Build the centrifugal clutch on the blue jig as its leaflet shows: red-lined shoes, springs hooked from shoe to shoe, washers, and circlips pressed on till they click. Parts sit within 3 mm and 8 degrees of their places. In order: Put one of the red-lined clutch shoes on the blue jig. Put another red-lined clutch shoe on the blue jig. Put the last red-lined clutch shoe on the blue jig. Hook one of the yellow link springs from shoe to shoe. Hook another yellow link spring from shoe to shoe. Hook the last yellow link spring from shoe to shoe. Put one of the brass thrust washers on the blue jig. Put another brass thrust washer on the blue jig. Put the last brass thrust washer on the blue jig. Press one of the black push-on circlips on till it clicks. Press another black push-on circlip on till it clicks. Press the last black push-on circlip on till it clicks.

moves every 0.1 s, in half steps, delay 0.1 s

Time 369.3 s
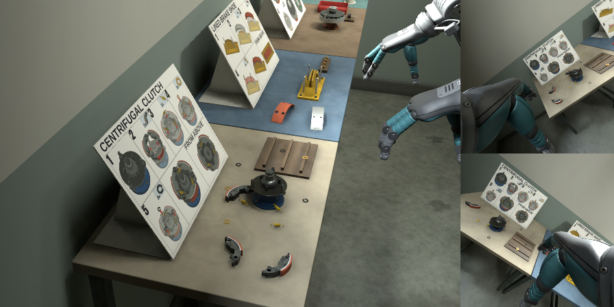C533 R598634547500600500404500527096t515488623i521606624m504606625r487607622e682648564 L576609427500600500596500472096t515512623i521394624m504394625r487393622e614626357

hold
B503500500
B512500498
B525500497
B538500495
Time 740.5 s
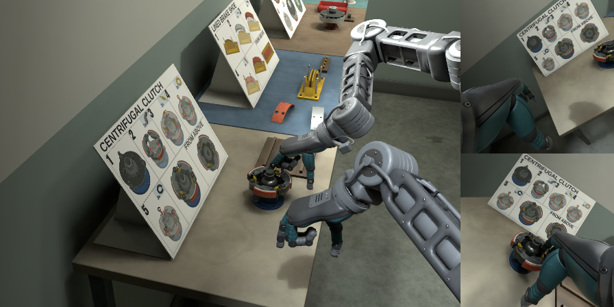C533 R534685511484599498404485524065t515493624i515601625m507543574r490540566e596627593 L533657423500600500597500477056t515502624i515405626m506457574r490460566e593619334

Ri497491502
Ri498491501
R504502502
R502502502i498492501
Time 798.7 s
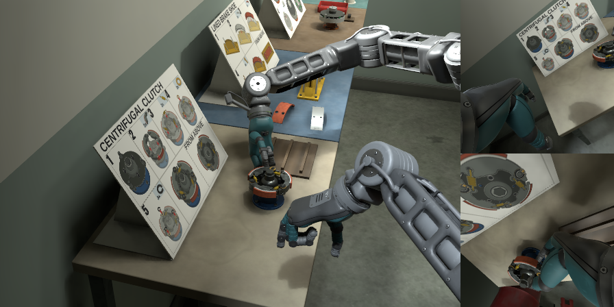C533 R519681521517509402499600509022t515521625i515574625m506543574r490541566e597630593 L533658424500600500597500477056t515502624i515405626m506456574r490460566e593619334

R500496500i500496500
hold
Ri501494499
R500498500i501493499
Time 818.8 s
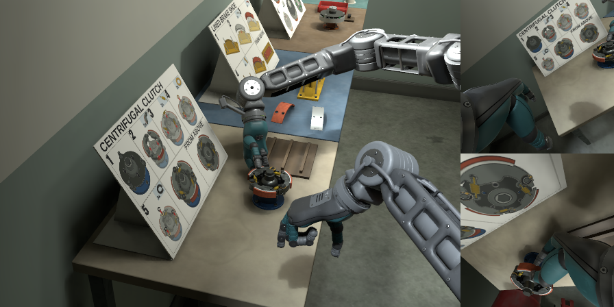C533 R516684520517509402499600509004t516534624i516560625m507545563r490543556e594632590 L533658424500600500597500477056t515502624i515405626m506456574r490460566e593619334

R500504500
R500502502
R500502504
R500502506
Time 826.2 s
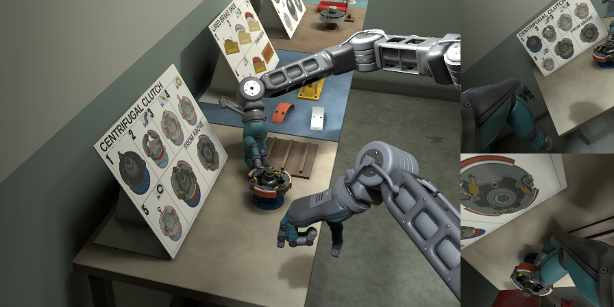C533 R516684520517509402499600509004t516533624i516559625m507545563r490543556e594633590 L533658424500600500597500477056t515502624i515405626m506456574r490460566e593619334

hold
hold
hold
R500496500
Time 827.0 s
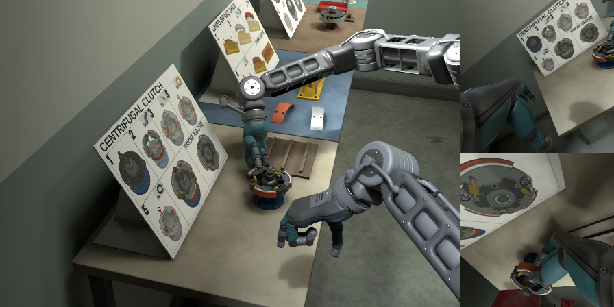C533 R516684520517509402499600509004t516533624i517559625m507545563r490543556e594632591 L533658424500600500597500477056t515502624i515405626m506456574r490460566e593619334

hold
hold
R500502498t503516495
R500504498
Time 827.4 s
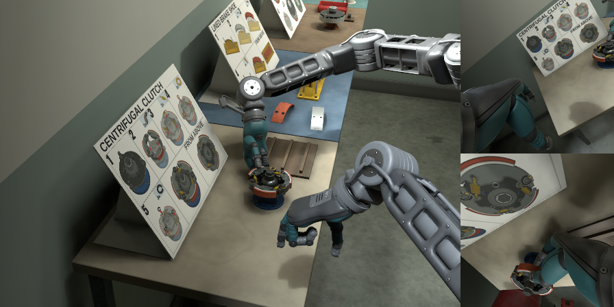C533 R516684520517509402499600509004t516533624i516559625m507545563r490543556e594633590 L533658424500600500597500477056t515502624i515405626m506457574r490460566e593619334

R500504500
R500502502
R500500504
R500500506
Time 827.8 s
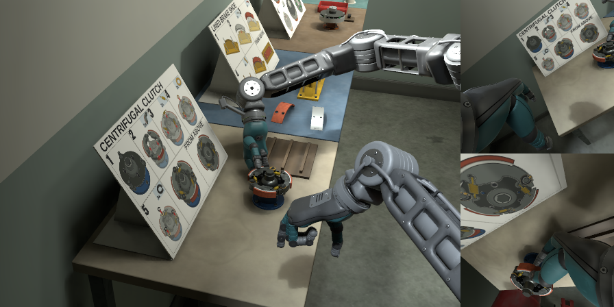C533 R516685520517509402499600509004t516533624i517559625m507545563r490543556e594633590 L533658424500600500597500477056t515502624i515405626m506457574r490460566e593619334

hold
hold
R500498502
R500496500
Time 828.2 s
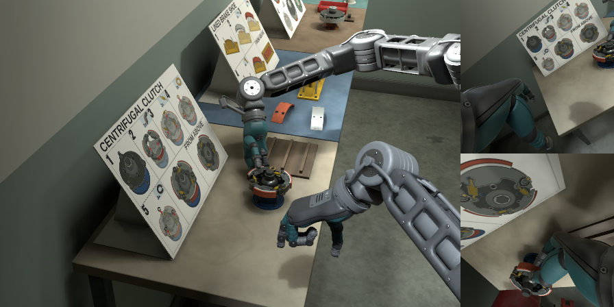C533 R516684521517509402499600509004t517533624i516559625m507545563r490543556e594633590 L533658424500600500597500477056t515502624i515405626m506456574r490460566e593619334

R498496498
R498498496
R498498496
R498498496
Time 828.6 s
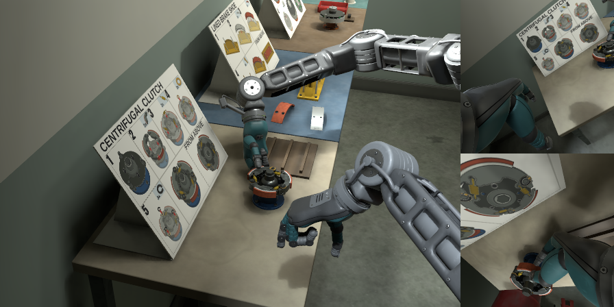C533 R516684520517509402499600509004t516534624i517559625m507545563r490543556e594633590 L533658424500600500597500477056t515502624i515405626m506456574r490460566e593619334

R498498496
hold
hold
hold
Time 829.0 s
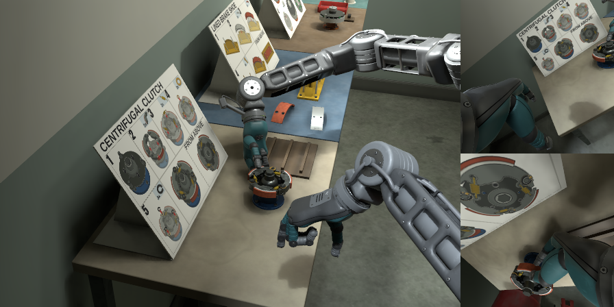C533 R516684520517509402499600509004t516534624i516560625m507545563r490543556e594633590 L533658424500600500597500477056t515502624i515405626m506457574r490460566e593619334

hold
R500500498
R500502498t501512496i501488496
Rt500504499i500496499
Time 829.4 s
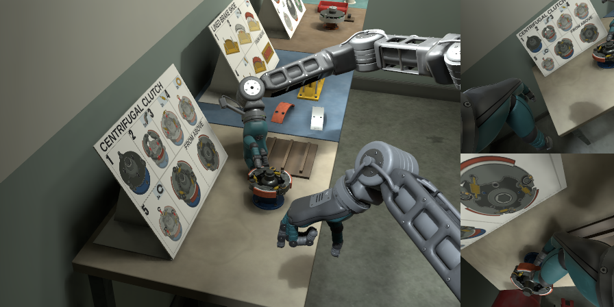C533 R516684520517509402499600509004t516534624i516560625m507545563r490543556e594633590 L533658424500600500597500477056t515502624i515405626m506456574r490460566e593619334

Rt500499500i500501500
Rt500497500i500503500
Rt500495500i500505500
Rt500488500i500512499m500498503r500498504
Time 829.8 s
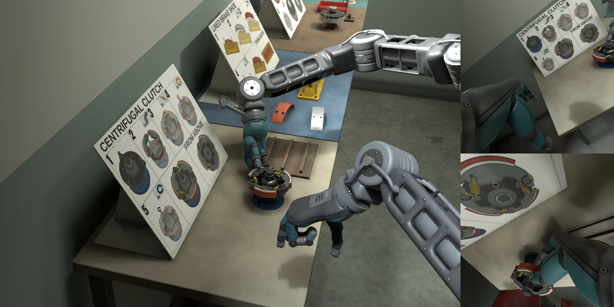C533 R516684520517509402499600509007t516531624i516562626m507545563r490543556e594633590 L533658424500600500597500477056t515502624i515405626m506456574r490460566e593619334

Rt500490500m500499504r500499505
R500500502t499494500i499506500m499499509r500500507
Rm499499507r500499506
Rm500500506
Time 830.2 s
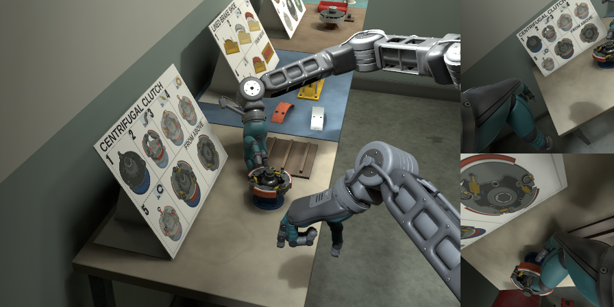C533 R516684520517509402499600509022t515521624i515573625m506543570r490542562e594633590 L533658424500600500597500477056t515502624i515405626m506457574r490460566e593619334

Rr500499503
hold
R500498500
hold
R500498500
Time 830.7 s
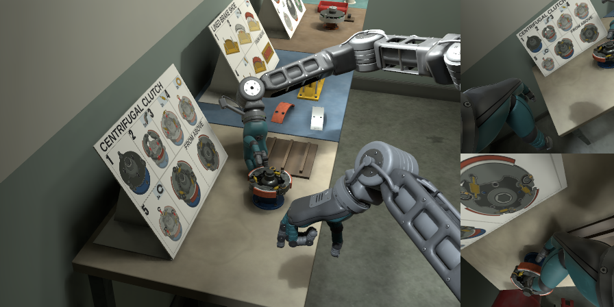C533 R516684520517509402499600509022t515521624i515573625m507543573r490540566e594633590 L533658424500600500597500477056t515502624i515405626m506457574r490460566e593619334

R500498502m500500501
R500496502
R506496504
R512498504
R518500506
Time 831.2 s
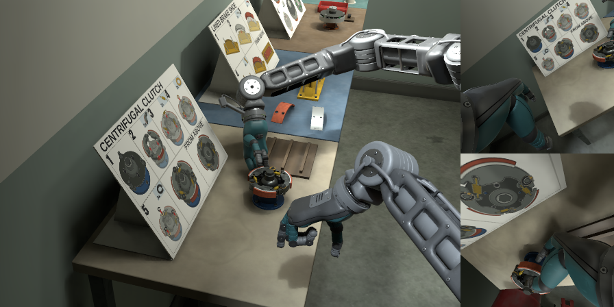C533 R516683520517509402499600509022t515521624i515573625m507543574r490540566e594632591 L533658424500600500597500477056t515502624i515405626m506457574r490460566e593619334

R520500505
R514500504
hold
hold
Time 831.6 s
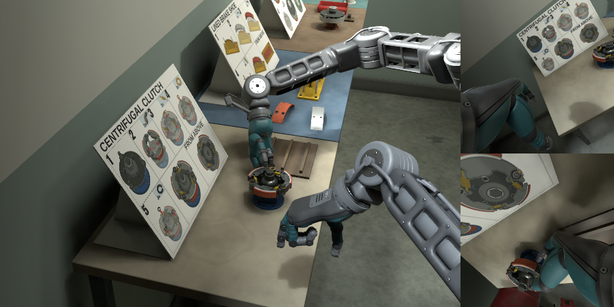C533 R520683521517509402499600509022t515521624i515573625m507543574r490540566e597631593 L533658424500600500597500477056t515502624i515405626m506456574r490460566e593619334

hold
hold
R504498500
R506496500
R504496500
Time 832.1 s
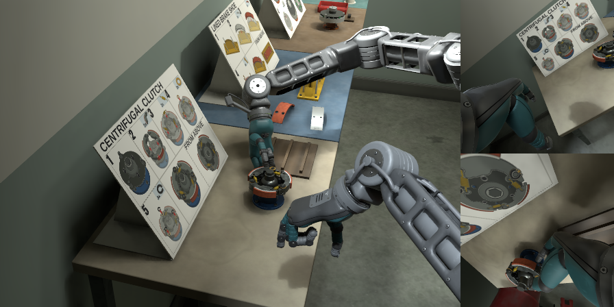C533 R520683521517509402499600509022t515521624i515573625m507543574r490540566e597631593 L533658424500600500597500477056t515502624i515405626m506457574r490460566e593619334

R502496500
hold
hold
hold
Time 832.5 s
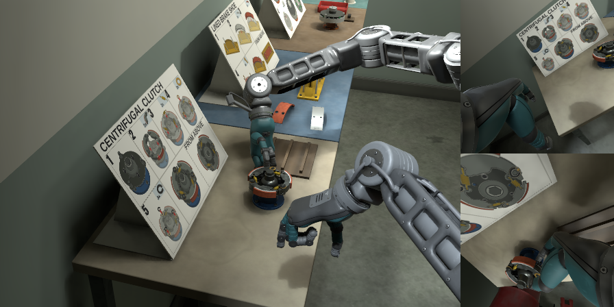C533 R520682521517509402499600509022t515521624i515573625m507543574r490540566e598631593 L533658424500600500597500477056t515502624i515405626m506456574r490460566e593619334

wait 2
R500500498
R500498498
hold
R500496498
hold
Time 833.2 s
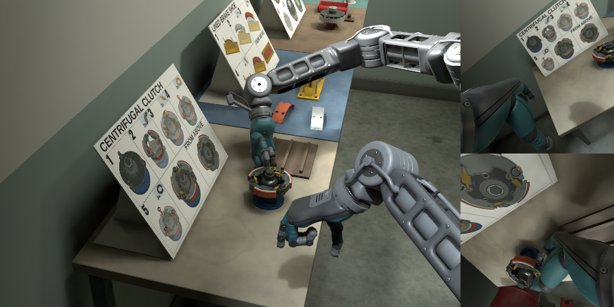C533 R520682521517509402499600509022t515521624i515573625m507543574r490540566e598631593 L533658424500600500597500477056t515502624i515405626m506457574r490460566e593619334

R500496500
hold
hold
Ri500499500
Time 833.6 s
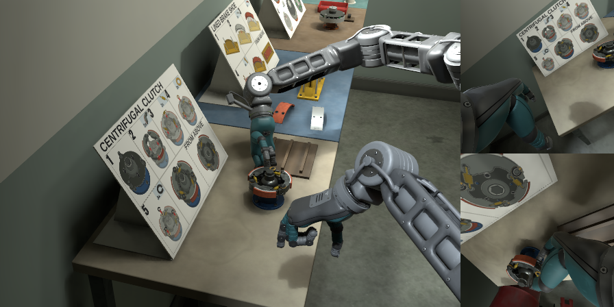C533 R521682521517509402499600509022t515521624i515573626m507543574r490540566e598630593 L533658424500600500597500477056t515502624i515405626m506456574r490460566e593619334

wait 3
R500500502i500498499
hold
R500500504
Ri500498500
R500500504
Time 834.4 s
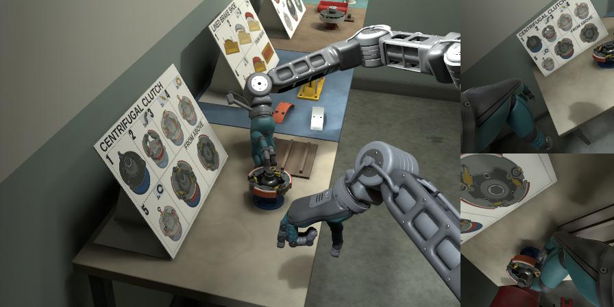C533 R521682521517509402499600509022t515521624i515573625m507543574r490540566e598630593 L533658424500600500597500477056t515502624i515405626m506457574r490460566e593619334

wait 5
Ri500497500
hold
R500498502
hold
hold
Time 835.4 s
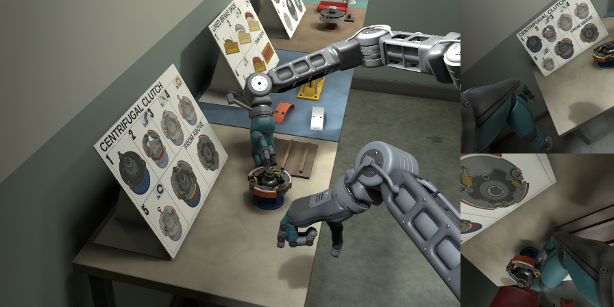C533 R521682522517509402499600509022t515521624i515573626m507543574r490540566e598630593 L533658424500600500597500477056t515502624i515405626m506456574r490460566e593619334

hold
Ri501497499
R500500500
R500498498
hold
R500496500i500497500
R500496500
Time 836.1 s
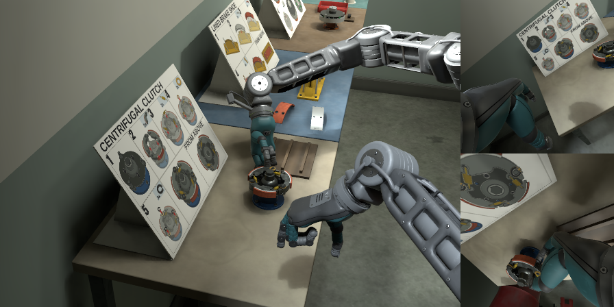C533 R521681521517509402499600509022t515521624i516573625m507543574r490540566e598630593 L533658424500600500597500477056t515502624i515405626m506457574r490460566e593619334

hold
Ri500495499
hold
hold
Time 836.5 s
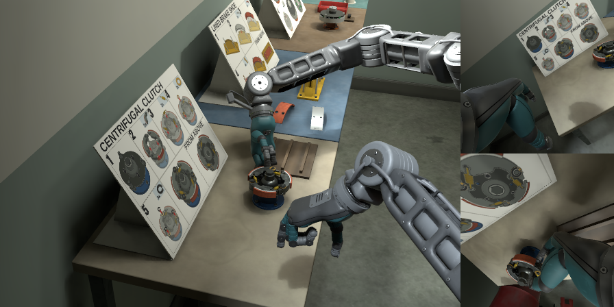C533 R521681521517509402499600509022t515521624i515574626m507543574r490540566e598630593 L533658424500600500597500477056t515502624i515405626m506457574r490460566e593619334

hold
R498498502i500494499
hold
R500498504
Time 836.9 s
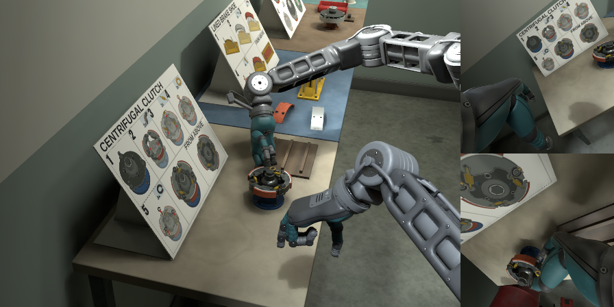C533 R521681521517509402499600509022t515521624i515573625m507543574r490540566e598630593 L533658424500600500597500477056t515502624i515405626m506457574r490460566e593619334

hold
hold
hold
R500498504i500493499
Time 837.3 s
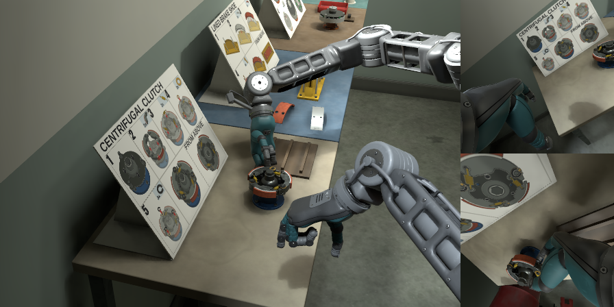C533 R521681521517509402499600508022t515521624i515573625m507543574r490540566e598630593 L533658423500600500597500477056t515502624i515405626m506457574r490460566e593619334

hold
hold
hold
Ri501492499
hold
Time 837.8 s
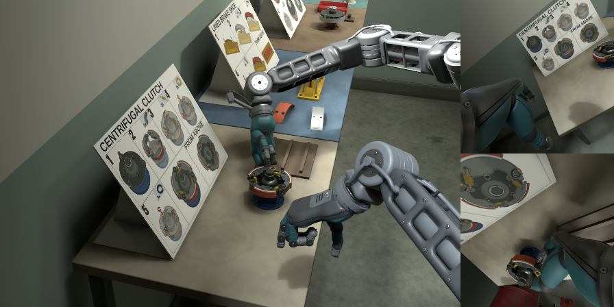C533 R521681521517509402499600508022t515521624i514574625m507543574r490540566e598630594 L533658423500600500597500477056t515502624i515405626m506457574r490460566e593619334

hold
Ri501492499
hold
R498500502
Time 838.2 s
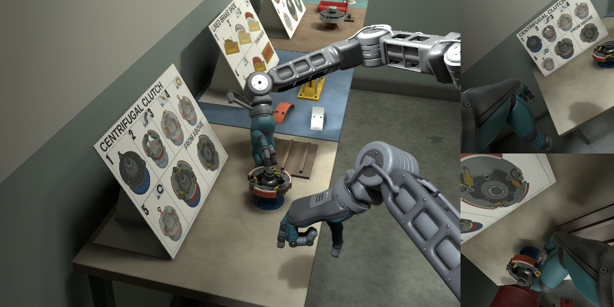C533 R521681522517509402499600508022t515521624i515573626m507543574r490540566e598630594 L533658423500600500597500477056t515502624i515405626m506457574r490460566e593619334

R498502500i500491499
R500502500
R500502498
R500500496
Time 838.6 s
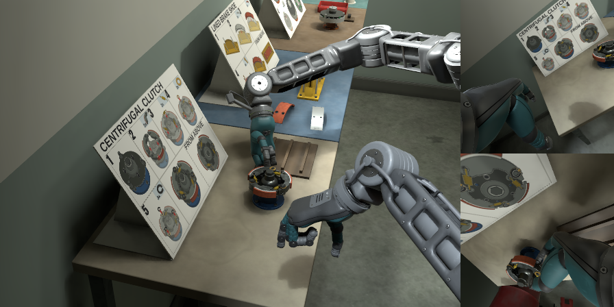C533 R521682521517509402499600508021t515521624i515571626m507543574r490540566e598630593 L533658424500600500597500477056t515502624i515405626m506457574r490460566e593619334

Ri501494498
hold
Ri501495498
R500496500i500496499
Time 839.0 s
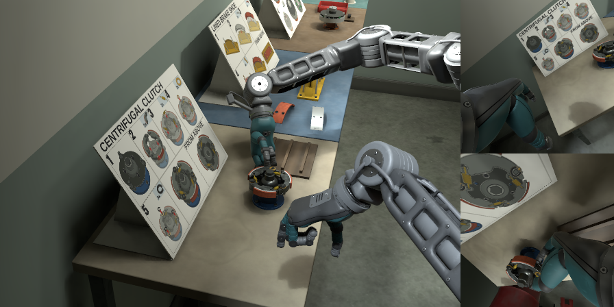C533 R521682521517509402499600509021t515521624i515570625m507543574r490540566e598631593 L533658424500600500597500477056t515502624i515405626m506457574r490460566e593619334

R500494500
hold
Ri501495499
hold
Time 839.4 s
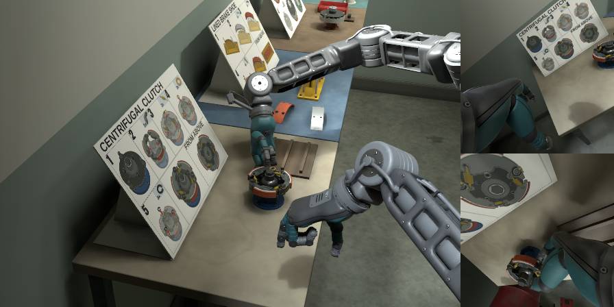C533 R521681521517509402499600509022t515521624i515572625m507543574r490540566e598630593 L533658424500600500597500477056t515502624i515405626m506457574r490460566e593619334

Ri501495500
hold
hold
hold
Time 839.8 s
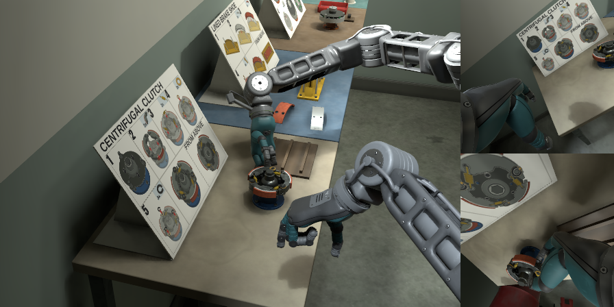C533 R521681521517509402499600509022t515521624i515573626m507543574r490540566e598630593 L533658424500600500597500477056t515502624i515405626m506456574r490460566e593619334

R498498500i500494499
hold
R496498500
hold
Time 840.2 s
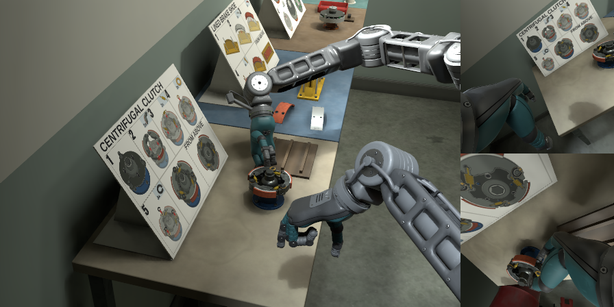C533 R521681521517509402499600509022t515521624i515573626m507543574r490540566e598630593 L533658424500600500597500477056t515502624i515405626m506457574r490460566e593619334

hold
R496498502
hold
hold
R496498500
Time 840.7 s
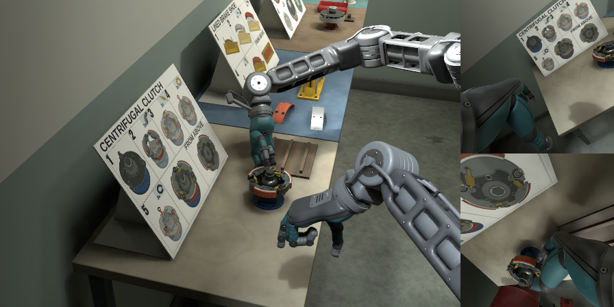C533 R520681521517509402499600509022t515521624i515573625m507543574r490540566e598631593 L533658424500600500597500477056t515502624i515405626m506457574r490460566e593619334

hold
Ri501494499
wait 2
R496498502
hold
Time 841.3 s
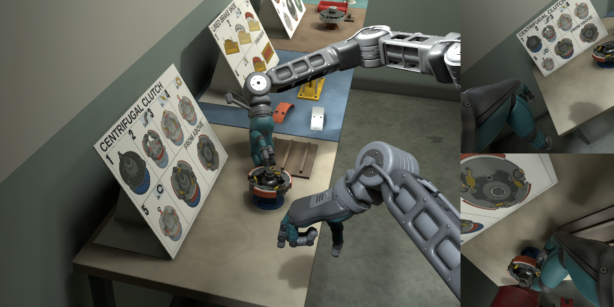C533 R520681521517509402499600509022t515521624i515572625m507543574r490540566e598631593 L533658424500600500597500477056t515502624i515405626m506457574r490460566e593619334

R496498502i502493499
hold
R496498500
R496498500
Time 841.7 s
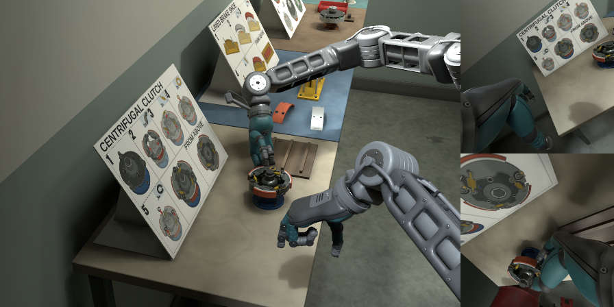C533 R520681521517509402499600509022t515521624i515572625m507543574r490540566e597631593 L533658424500600500597500477056t515502624i515405626m506456574r490460566e593619334

hold
hold
Ri500494499
hold
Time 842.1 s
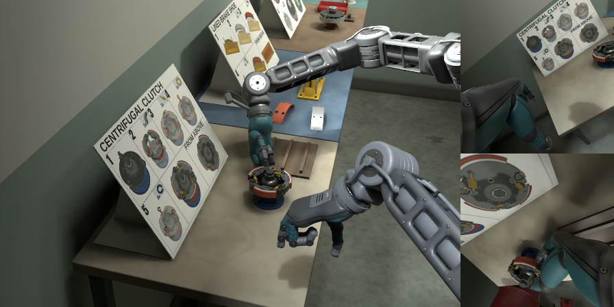C533 R519681521517509402499600509022t515521624i516572625m507543574r490540566e597631593 L533658424500600500597500477056t515502624i515405626m506456574r490460566e593619334

hold
hold
R496498500
hold
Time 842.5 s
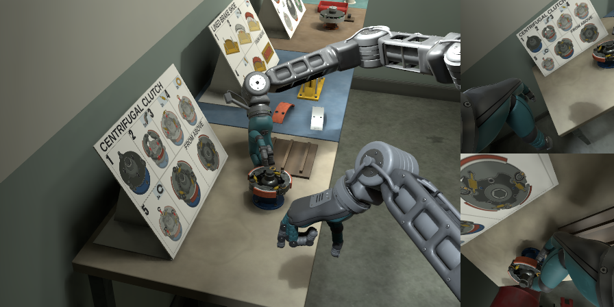C533 R519681521517509402499600509022t515521624i515572625m507543574r490540566e597631593 L533658424500600500597500477056t515502624i515405626m506456574r490460566e593619334

R496498502
R496498502
hold
hold
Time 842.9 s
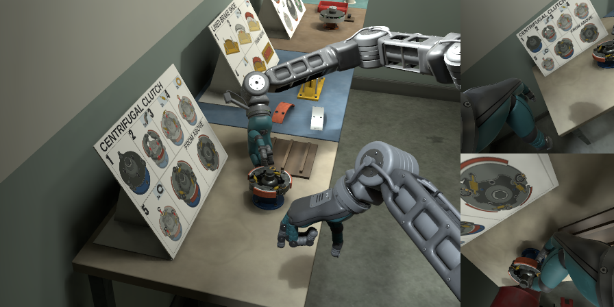C533 R519681522517509402499600509022t515521624i515572625m507543574r490540566e597631593 L533658424500600500597500477056t515502624i515405626m506457574r490460566e593619334

hold
hold
R496500500
hold
R498500500i501495499
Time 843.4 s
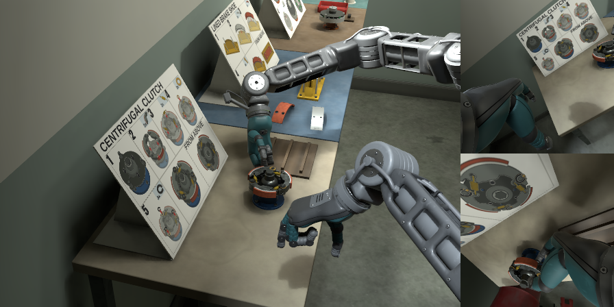C533 R519681522517509402499600509021t515521624i515572625m507543574r490540566e597631592 L533658424500600500597500477056t515502624i515405626m506457574r490460566e593619334

R500500500
R500502500
hold
R500502500
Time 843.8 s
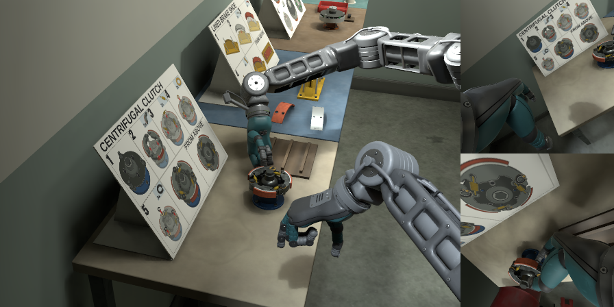C533 R518682522517509402499600509021t515521624i515571625m507543574r490540566e597631592 L533658424500600500597500477056t515502624i515405626m506456574r490460566e593619334

Ri501497499
hold
Ri500498500
hold
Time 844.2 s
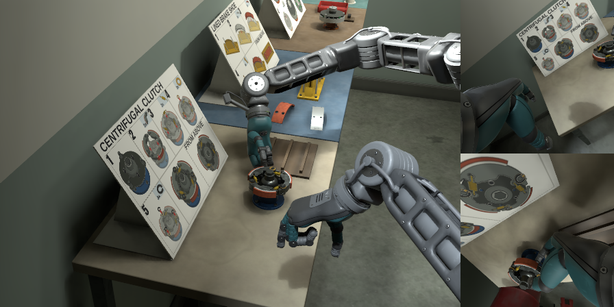C533 R519682521517509402499600509021t515521624i516570625m507543574r490540566e597631592 L533658424500600500597500477056t515502624i515405626m506456574r490460566e593619334

Ri500498500
Ri500498500
Ri500499500
hold
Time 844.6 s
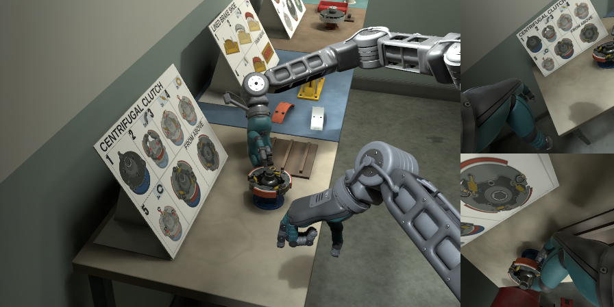C533 R519682522517509402499600509021t515521624i515571625m507543574r490540566e597631592 L533658424500600500597500477056t515502624i515405626m506457574r490460566e593619334

hold
R500500500i500499500
hold
R500502500
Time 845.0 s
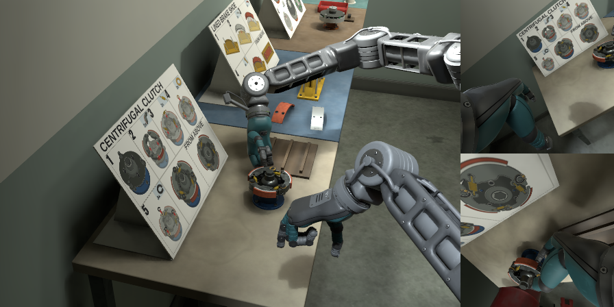C533 R518682522517509402499600509021t515521624i515571625m507543574r490540566e597631592 L533658424500600500597500477056t515502624i515405626m506456574r490460566e593619334

Ri500499500
R500502500
hold
R500502500i500499500
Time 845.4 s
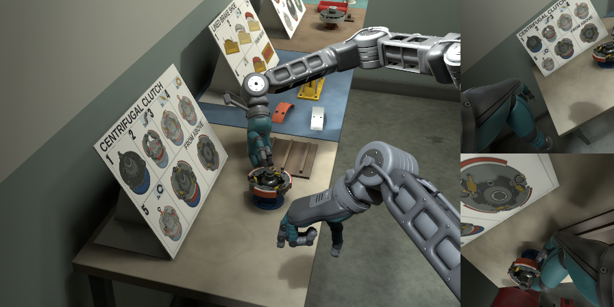C533 R518682522517509402499600509021t515521624i515572625m507543574r490540566e597631592 L533658424500600500597500477056t515502624i515405626m506456574r490460566e593619334

Ri499500500
R500502500
Ri500501500
hold
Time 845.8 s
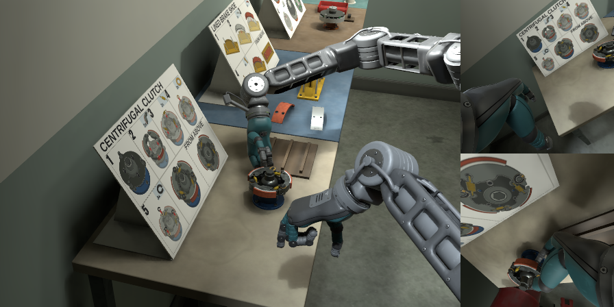C533 R518682522517509402499600509021t515521624i515572626m507543574r490540566e597631592 L533658424500600500597500477056t515502624i515405626m506457574r490460566e593619334

hold
hold
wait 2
R500500502
R500500504
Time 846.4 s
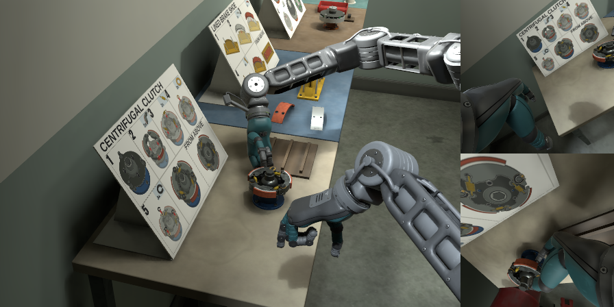C533 R518683522517509402499600509022t515521624i515572626m507543574r490540566e597632592 L533658424500600500597500477056t515502624i515405626m506456574r490460566e593619334

R498502506
R498502506
R498500506
R498500508t500501500i500498500
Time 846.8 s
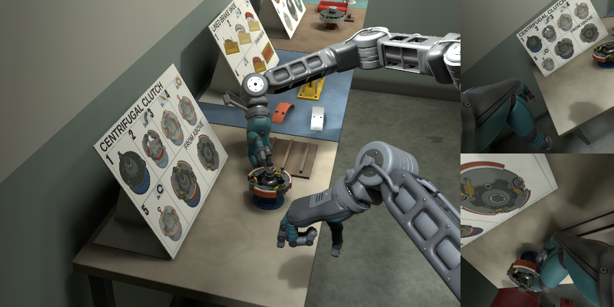C533 R518683523517509402499600509022t515521624i515572626m507543574r490540566e597632592 L533658424500600500597500477056t515502624i515405626m506457574r490460566e593619334

R498502510i500499500
R498502508t500500501e496494500
R500504506t500504500i500495499m500500499
R498504506i500495500m499500500
